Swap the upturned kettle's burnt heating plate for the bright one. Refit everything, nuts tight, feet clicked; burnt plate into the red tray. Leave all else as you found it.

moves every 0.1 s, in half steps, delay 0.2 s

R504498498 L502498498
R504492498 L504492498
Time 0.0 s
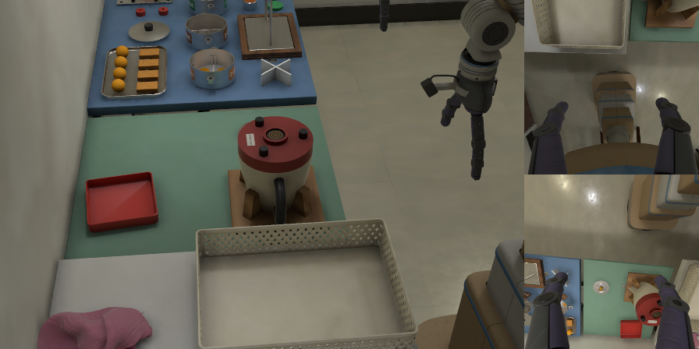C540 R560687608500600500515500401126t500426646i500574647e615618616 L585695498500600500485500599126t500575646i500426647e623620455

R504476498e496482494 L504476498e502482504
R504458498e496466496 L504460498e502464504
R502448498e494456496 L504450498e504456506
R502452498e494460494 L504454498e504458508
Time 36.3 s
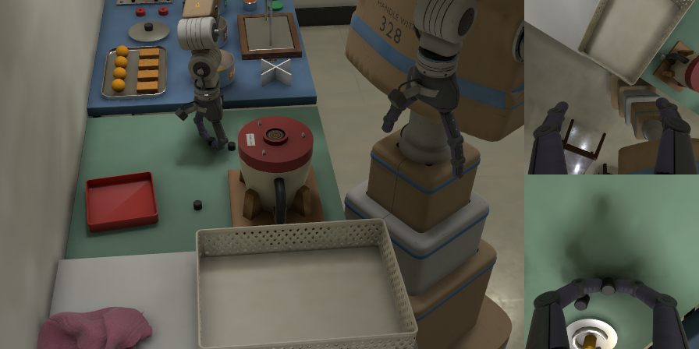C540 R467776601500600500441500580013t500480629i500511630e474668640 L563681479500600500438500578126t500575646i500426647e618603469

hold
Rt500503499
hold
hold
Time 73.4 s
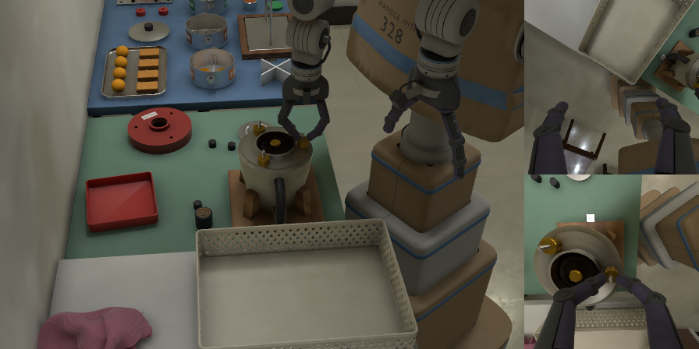C540 R521730551500600500600500501012t500485646i500514646e490630585 L564681479500600500438500578126t500575646i500426647e618603469

R500508502500376500500t500501500i500502502
R500508502500380502500
R500508502500378502500t500501500
R500508502500378500500e508494494
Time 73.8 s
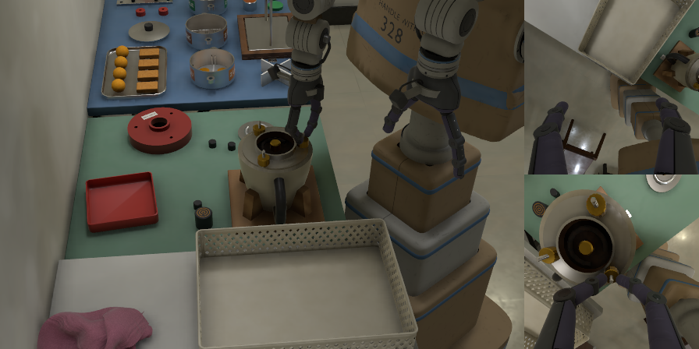C540 R521730551500600500553500585012t500485646i500514646e491628584 L563681479500600500438500578126t500575646i500426647e618603469

R500508502500382500500i500501502e508492496
R500508502498376500500i500501503e508494496
R500508502498378500500e506494496
R500508502500380500500e506496494
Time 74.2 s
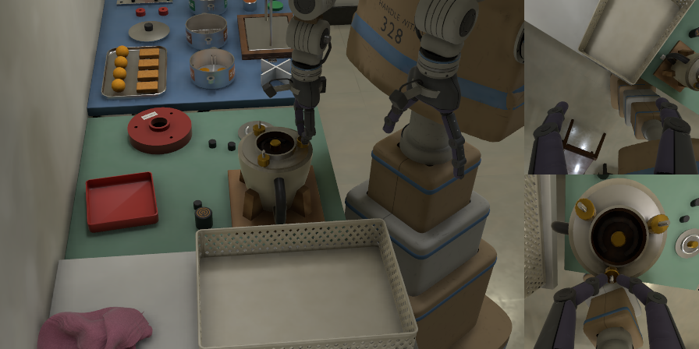C540 R521730551500600501467499595012t500486646i500515646e494625584 L563681479500600500438500578126t500575646i500426647e618603469

R502508502500378500500e506498494
R502508500500378498500e506498494
R502508502500380498500e506496494
R502508502500378498500e506496494
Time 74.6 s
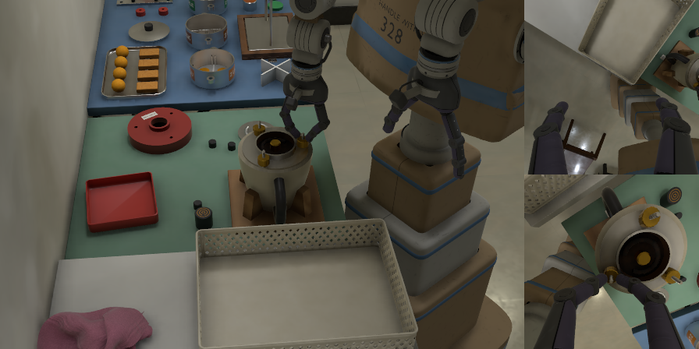C540 R520730552499600500410499544012t500486646i500514647e496622583 L563681479500600500438500578126t500575646i500426647e618603470

R504508502500378498500e506498494
R504506502500392498500e506498494
R504496502500438498500
R504490504t500501500i500503502
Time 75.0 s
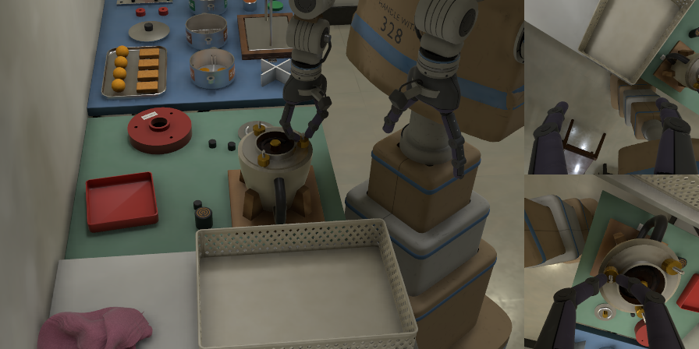C540 R520730551499600500415499448011t500485646i500513647e498620583 L563681479500600500438500578126t500575646i500426647e618603469

R502490504t500499500
R502494502500498500500t500499500i500500499
Ri500499498
R502498502i500498498
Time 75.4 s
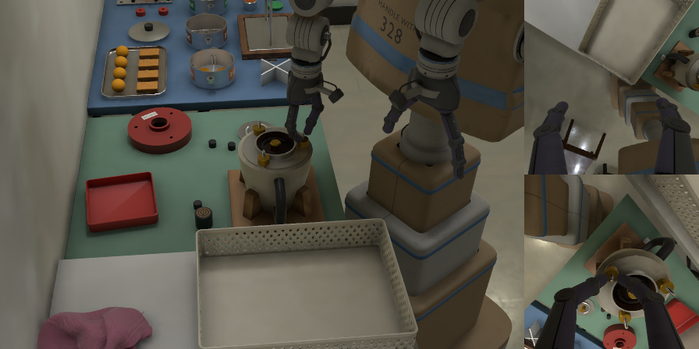C540 R520728551500600500432500427013t500486646i500516649e499618584 L563681478500600500438500578126t500575646i500426647e618603469

R500498504500514500500
R500498502500560500500
R502498502500600500500
R502498502500614500500e492510502
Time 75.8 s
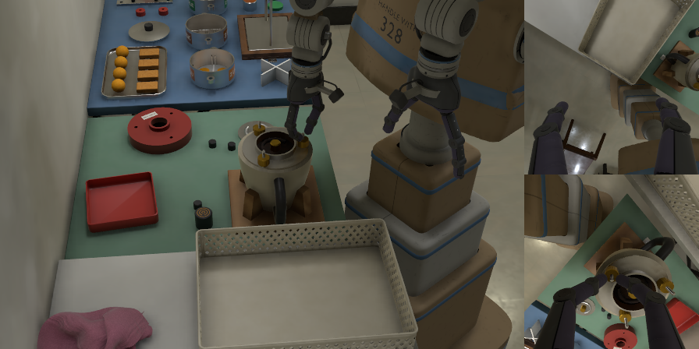C540 R521728551500600500429500429012t500485646i500514647e499618584 L563681478500600500438500578126t500575646i500426647e618603469

R500498502500620500500
R500496502500620500500
R502498502498620500500
R500498502500618502500e492510500
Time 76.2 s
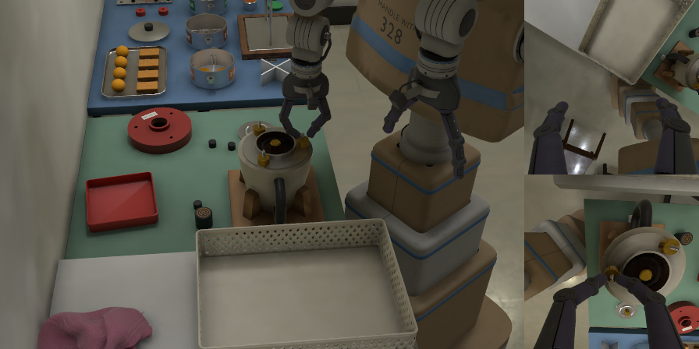C540 R520728551500600500400500502012t500485646i500514647e497620584 L563681479500600500437500578126t500575646i500426647e618603469

R500498504500620500500
R502498502500618500500
R502498502500616500500e494510500
R502498502500618500500
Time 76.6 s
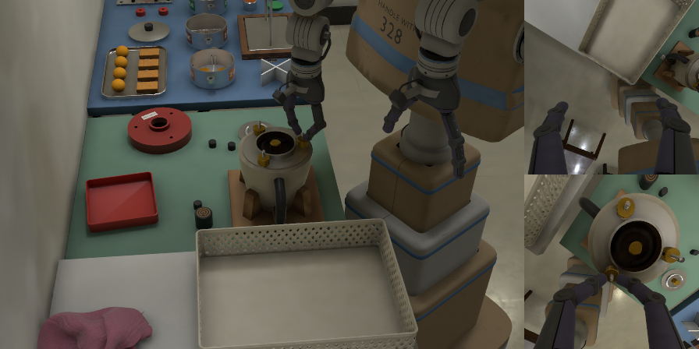C540 R520728551500600500440500580012t500485646i500514647e494623585 L563681478500600500438500578126t500575646i500426647e618603469

R502498502500620500500
R502498502500616500500e494510500
R500498502500616500500
R500498502500618500500
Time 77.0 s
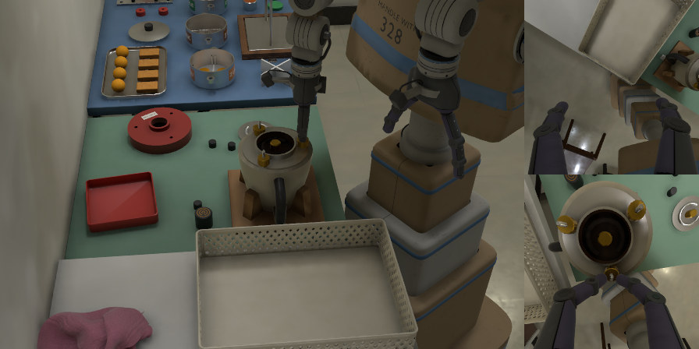C540 R521728551500600500524500597012t500485646i500514647e492626585 L563681479500600500438500578126t500575646i500426647e618603469

R500498502500618500500
R502498502500620500500e496510498
R502498502500620500500
R502498502500618500500
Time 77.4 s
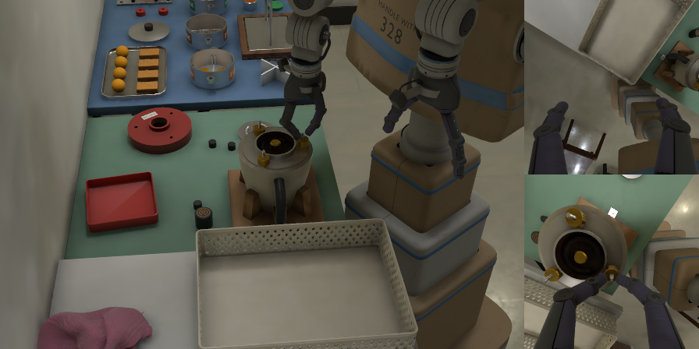C540 R520728551500600500590500543012t500485646i500514647e490628586 L563681479500600500438500578126t500575646i500426647e618603469

R502498502500618500500e494512500
R500498502500618500500
R500498504500618500500
R502498502500616500500e494510502
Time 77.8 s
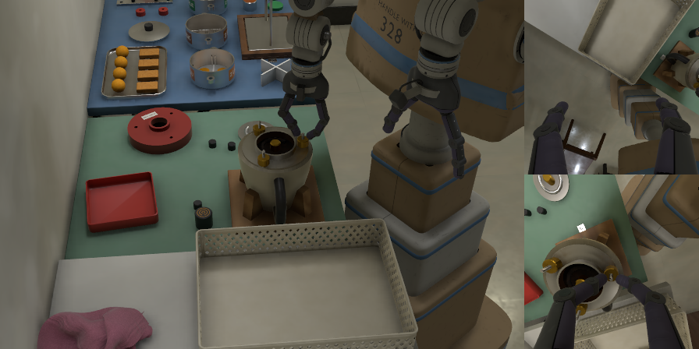C540 R521728551500600500590500456012t500485646i500514647e489630585 L563681479500600500438500578126t500575646i500426647e618603469

R502498502500620500500
R502498502500618500500
R500502502498602500500e494510502
R500512502498558500500
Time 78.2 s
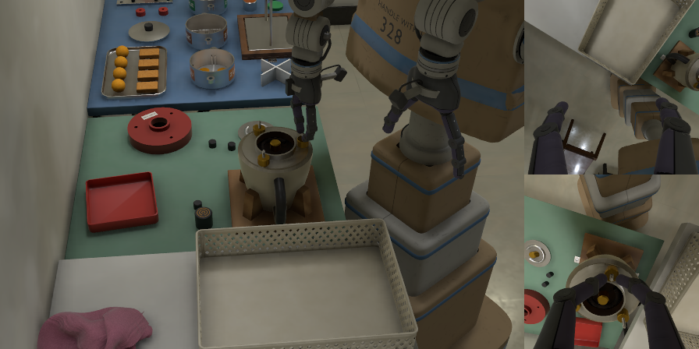C540 R521728551500600500522500402012t500485646i500514647e488633586 L563681479500600500437500578126t500575646i500426647e618603470

R502516504500506500500
R502510504500450500500
R502508504500410500500
R502508504502394500500i500501501
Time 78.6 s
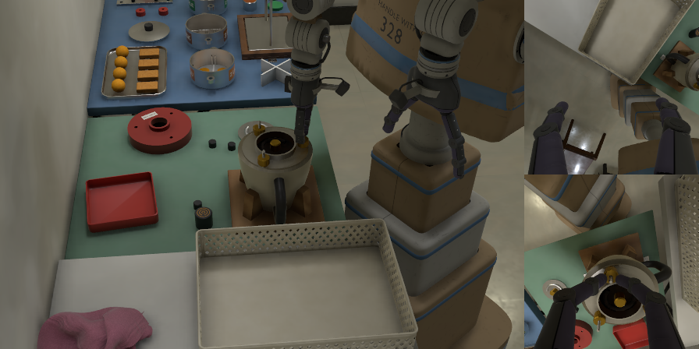C540 R520730551500600499475499403011t500485646i500513646e488634585 L563681479500600500438500578126t500575646i500426647e618603469

R502508504502390500500e506494494
R502508506500392500500e506492496
R500508506500392500500i500501502e506494496
R500508504502392500500
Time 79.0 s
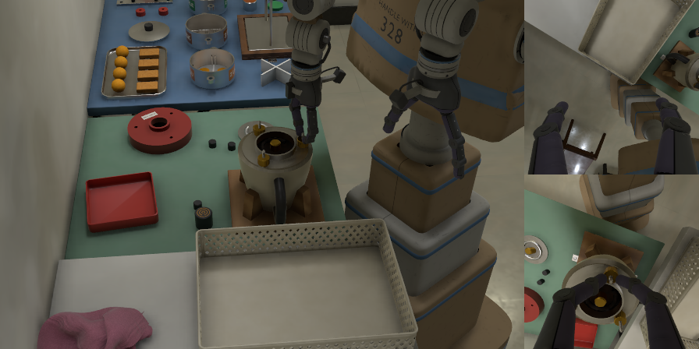C540 R520730551500600500538500407012t500485646i500514646e488633585 L563681479500600500438500578126t500575646i500426647e618603469

R500508504502390500500
R500508506500392500500t500500501i500501502
R500508506500392502500
R500510504500392502500i500502502e508494492
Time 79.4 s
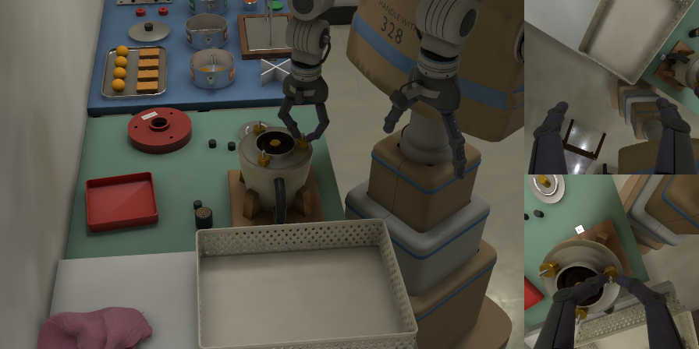C540 R521730551500600500596500472012t500485646i500514646e490631585 L564681478500600500438500578126t500575646i500426647e618603469

R500510504500390500500e508492494
R500510504500390500500
R500510504500394500500
R500510504500394502500i500502503
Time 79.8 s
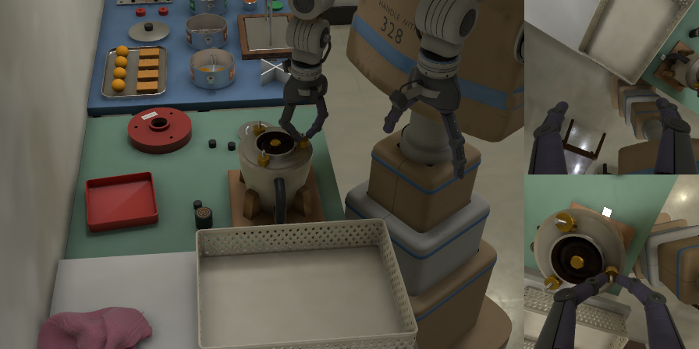C540 R521730551500600500587500550011t500486646i500514646e491628585 L564681479500600500438500578126t500575646i500426647e618603469

R500510504500404502500
R500510504500446500500
R500510504500480500500e502502496
hold
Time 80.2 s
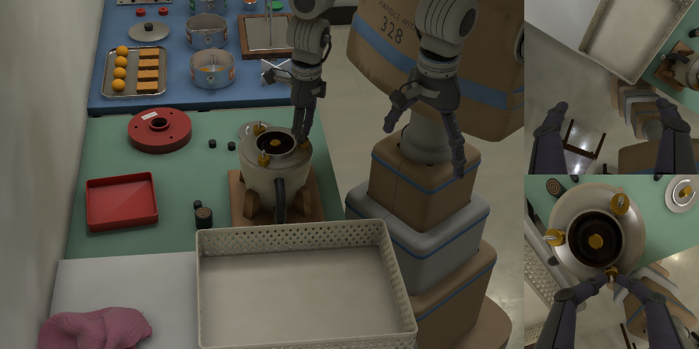C540 R521730551500600500536500593011t500486646i500514646e492627584 L563681479500600500438500578126t500575646i500426647e618603469

R500510502
Rt500492500i500511502
R500506502t500487500i500516502
R500504502t500486500i500518502
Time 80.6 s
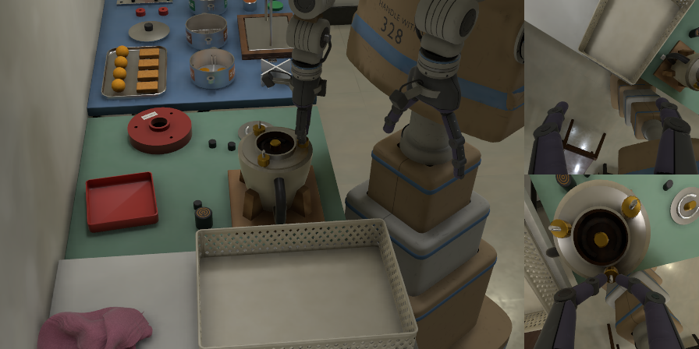C540 R521730552500600500522500598011t500485646i500513647e493626584 L564681479500600500438500578126t500575646i500426647e618603470

Rt500494500i500514501
Rt500501500i500501499
R502500504i500495499
R502504504i500494499
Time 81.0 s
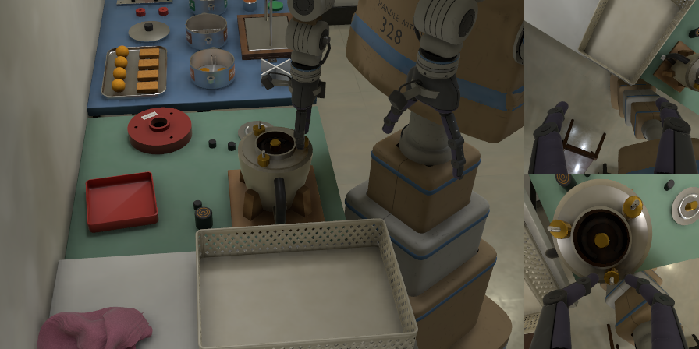C540 R520731551500600500521500598040t500472646i500529648e493626584 L563681478500600500437500578126t500575646i500426647e618603470

R500508502i500496499
R500508502
hold
R502500502
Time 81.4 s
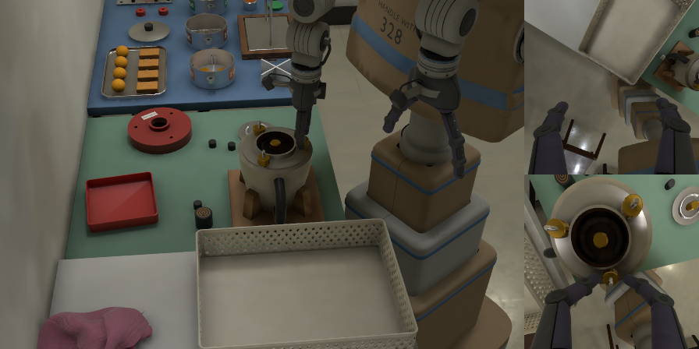C540 R520732552500600500521500598033t500475646i500525647e493627584 L563681479500600500438500578126t500575646i500426647e618603470

hold
hold
Rt500506500i500495500
R500500502
Rt500506500i500495500
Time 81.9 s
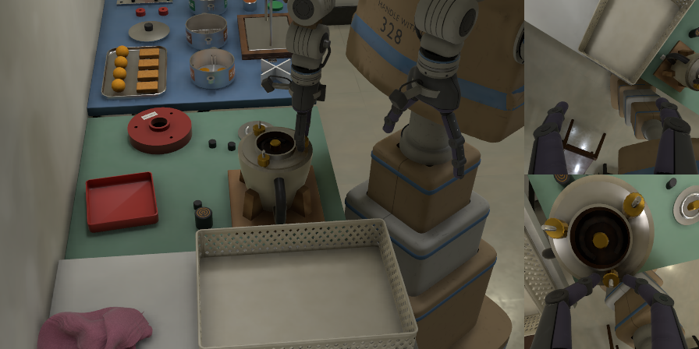C540 R520733552500600500521500598032t500475646i500524647e492628583 L563681479500600500438500578126t500575646i500426647e618603470

Rt500506500i500495500
Rt500501500i500498500
Rt500505498i500493498
Rt500510495i500485494
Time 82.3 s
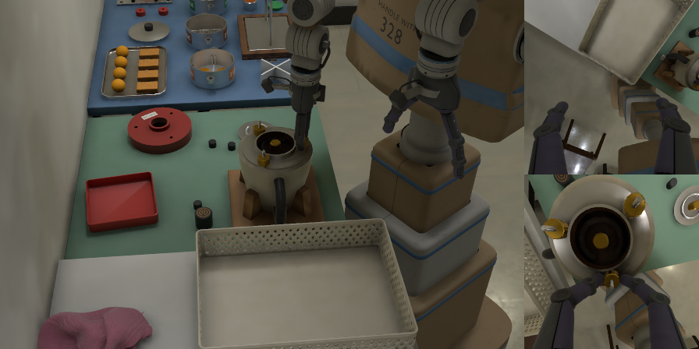C540 R520733551500600500521500598021t500481647i500520647e492628583 L563681478500600500438500578126t500575646i500426647e618603470

R502498502500496500500t500514494i500480492
R502498502500478500500
R502496504500458500500t500514495
R502494504500448500500
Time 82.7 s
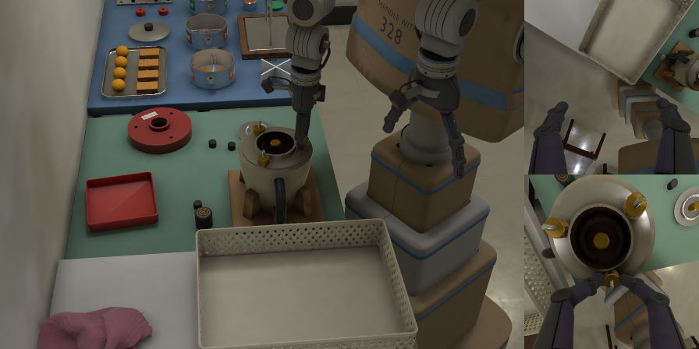C540 R520733551500600500518500598019t500482646i500518646e492628583 L563681478500600500438500578126t500575646i500426647e618603470

R502494502500446500500
R502494502500448500500
R500490502500452500500e506486502
R500474504500470500500
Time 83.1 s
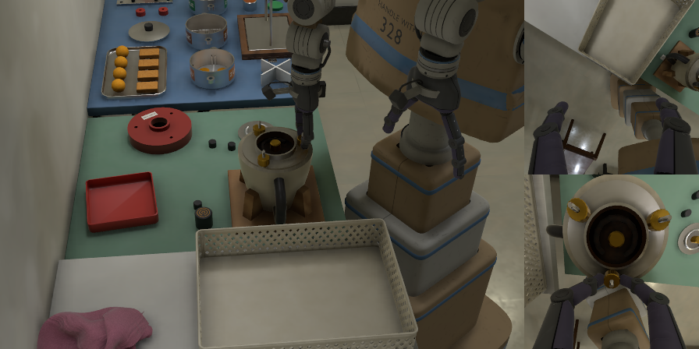C540 R520732551500600500480500598019t500482646i500518646e493627583 L563681478500600500438500578126t500575646i500426647e618603470

R500456504
R500446504
R495444510500504500500
R479456525500522500500
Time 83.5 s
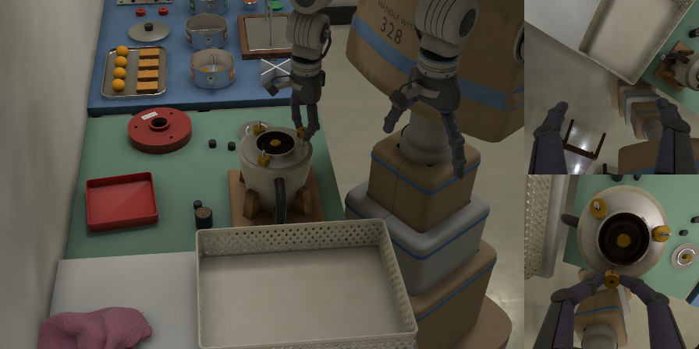C540 R520727552500600500462500593019t500482646i500518646e494622585 L563681478500600500438500578126t500575646i500426647e618603469

R458472542500544500500
R439486561500564500500e462496576
R428496572500576500500e460504586
R424504578500580500500e461512592
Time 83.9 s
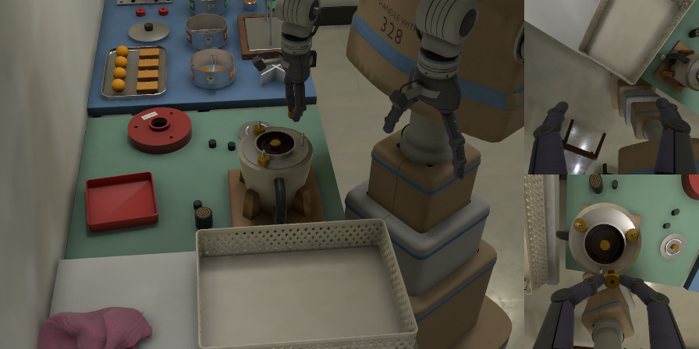C540 R515718556500600500478500598019t500483646i500518646e492617595 L564681478500600500438500578126t500575646i500426647e618603469

R424510576500582500500e459532592
R432528569500588500500e454558582
R441552559502590500500e455578562
R456576544502588500500
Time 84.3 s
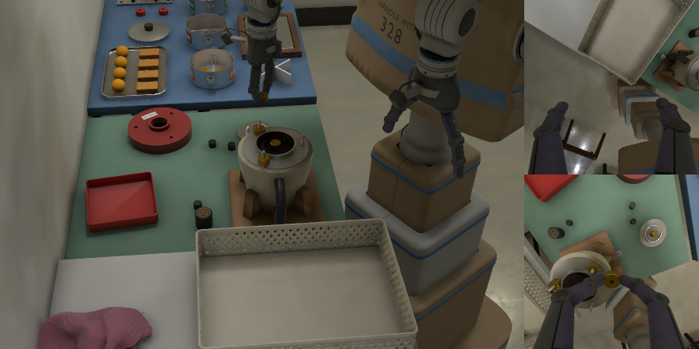C540 R497720574500600499544501590019t500483646i500518646e483620616 L563681479500600500437500578126t500575646i500426647e618603469

R470590531502582502500e469588514
R477598523502580502500e474590509
R481598519500578502500e482592509
R483602519500574502500e488588507
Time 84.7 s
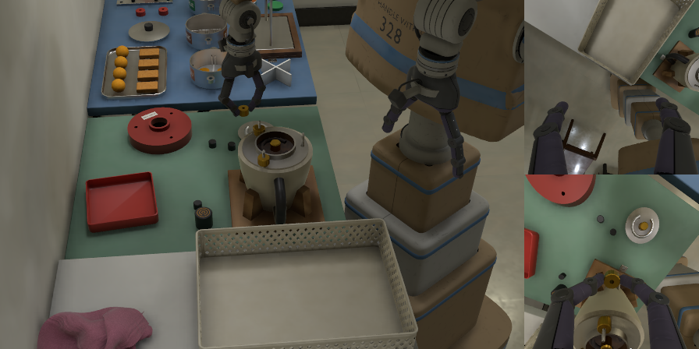C540 R488738583501600500590499544019t500483646i500518646e474638626 L563681479500600500437500578126t500575646i500426647e618603469

R485600517500562502500
R491594510498536502500
R500578502498510502500
R502558500
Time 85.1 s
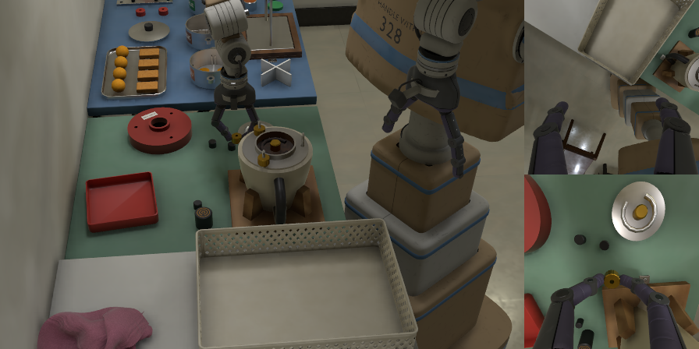C540 R484760587501600501600499495019t500483646i500518646e471656628 L563681479500600500438500578126t500575646i500426647e618603469

R502536498e504540498
R502516498
hold
hold
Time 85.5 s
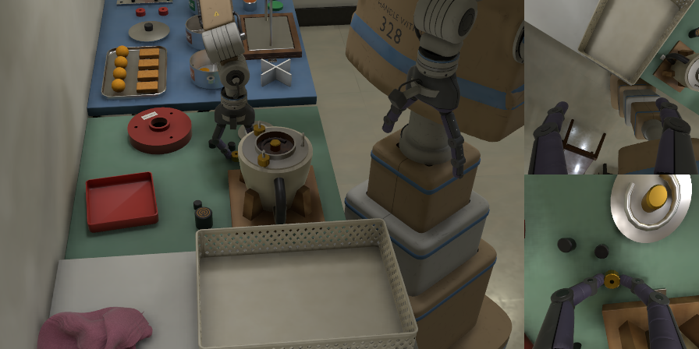C540 R484772587500600500600500493019t500483646i500518646e472667627 L563681479500600500438500578126t500575646i500426647e618603469

Rt500510496i500485494
R502496500t500503499i500495499
Rt500499500i500501500
R502490500t500497500i500503500
R502470500t500495500i500505500
R502446500500504500500t500493500i500506500
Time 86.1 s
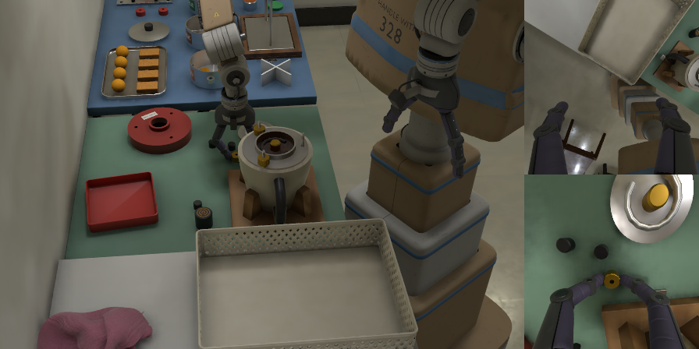C540 R484772587500600500600500493022t500481646i500519647e472667627 L563681479500600500438500578126t500575646i500426647e618603469

R504424496500514500500t500495500i500504500
R506408492500528500500
R511404489502554500500
R513406485502580498500e502446492
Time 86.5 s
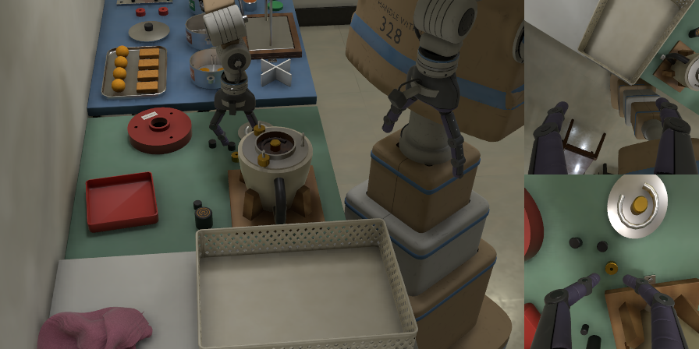C540 R484759586500600499599500486034t500474646i500525647e472662630 L563681479500600500438500578126t500575646i500426647e618603469

R513406481500592498500e507432482
R513408479500592500500e509426482
R515410479502594500500e513424479
R517420475502592498500e515434475
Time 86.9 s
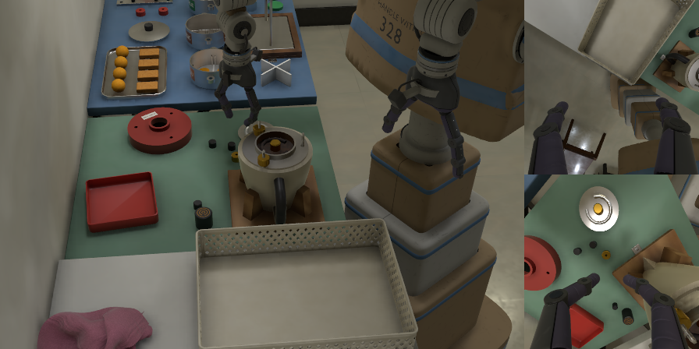C540 R486739583500600499574500433034t500474646i500525647e472649630 L563681479500600500437500578126t500575646i500426647e618603469

R522438465500590498500e518440465
R528456455500592498500e516456453
R533476444500592498500e511480438
R537494438500588500500e510496426
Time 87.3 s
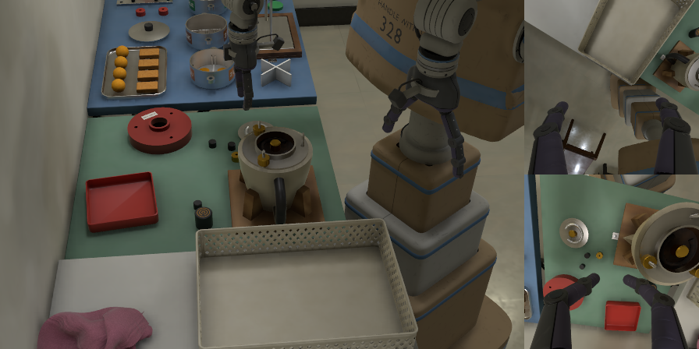C540 R489725577499600500523500403034t500474646i500525647e476634624 L563681479500600500438500578126t500575646i500426647e618603469

R533504444500572500500
R526508459498552500500
R515504479498528500500
R506500496498508500500
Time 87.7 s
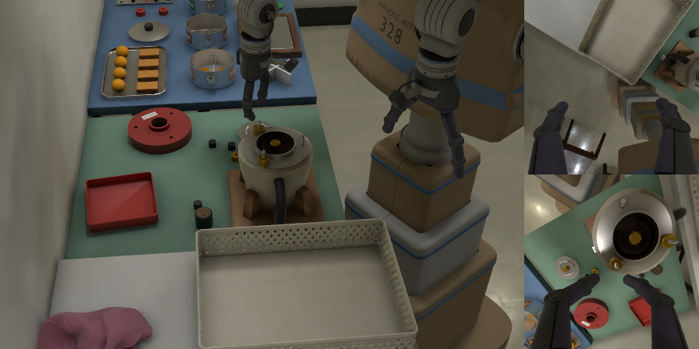C540 R497723564500600501457500410034t500474646i500525647e478631610 L563681478500600500438500578126t500575646i500426647e618603469

R502498502
hold
hold
hold
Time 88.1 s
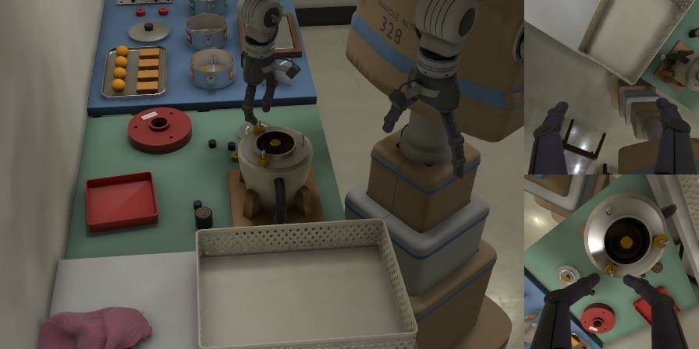C540 R498724562500600500450500413034t500474646i500525647e478632607 L563681479500600500438500578126t500575646i500426647e618603469

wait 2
R502502502t500511500i500489500
R502506502t500504499i500494499
R502508502t500504500i500496500
R502508502t500503500i500498500
R502508500t500507499i500492498
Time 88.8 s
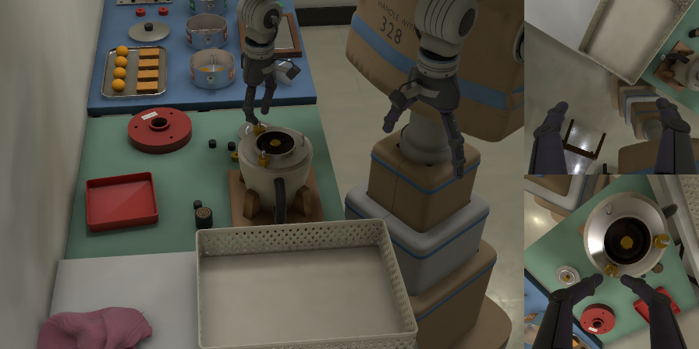C540 R498725562500600500450500413022t500481646i500519647e478633607 L563681479500600500438500578126t500575646i500426647e618603469

R502508500t500504500i500496500
R502506502t500503499i500494499
R502506502t500507497i500489496
R502508502t500502499i500497499
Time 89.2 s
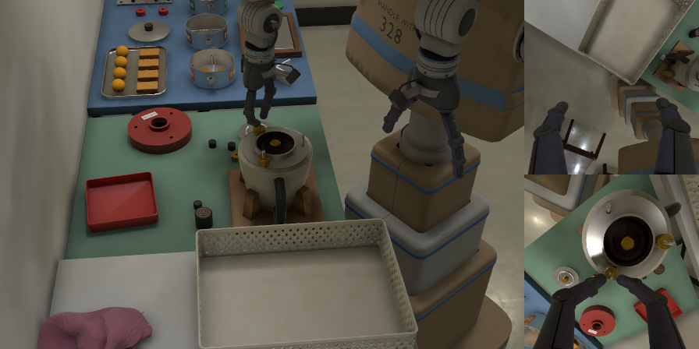C540 R498727562500600500450500413012t500485645i500514646e478634606 L563681479500600500438500578126t500575646i500426647e618603469

R502508500500502500500t500506498i500493497
R502504502500508500500t500496503i500506503
R502502502500514500500t500496502i500507503
R502508502500510500500t500495502i500508503
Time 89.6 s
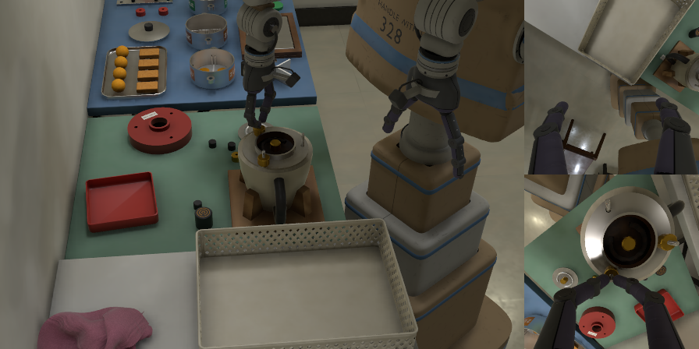C540 R498729562500600500450500413004t500489644i500509644e478636606 L563681479500600500438500578126t500575646i500426647e618603469

R500516502500496500500t500498500i500503501
R500512502500452500500i500499500
R502508502500406500500t500501500i500500501e504496492
R502508502500384500500t500504499i500496499e504490494
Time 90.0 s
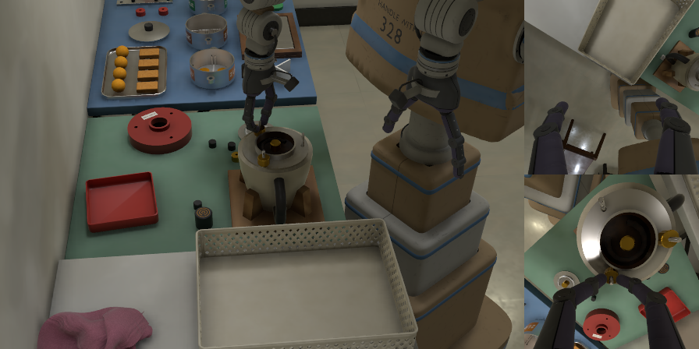C540 R498731562500600500446500416013t500485646i500514646e477637605 L563681479500600500438500578126t500575646i500426647e618603469

R502508504502378500500t500509497i500490496
R502508504502382500500t500513495i500483493
R500506504500380500500
R500506504500380500500e504494494
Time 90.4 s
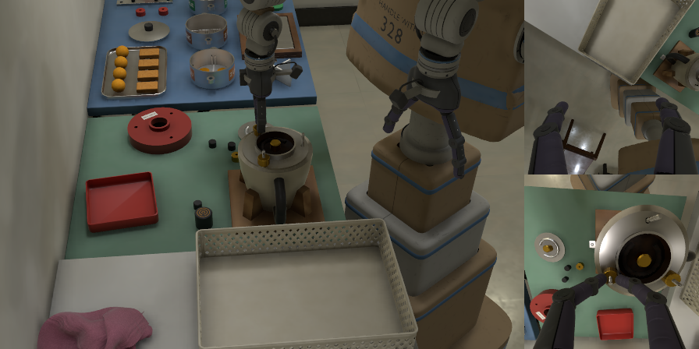C540 R498731562500600500521500402011t500486645i500513645e478635605 L563681479500600500438500578126t500575646i500426647e618603469

R500506504500382500500
R500506502500382500500
R500506502500378500500e507494490
R500506502500380502500
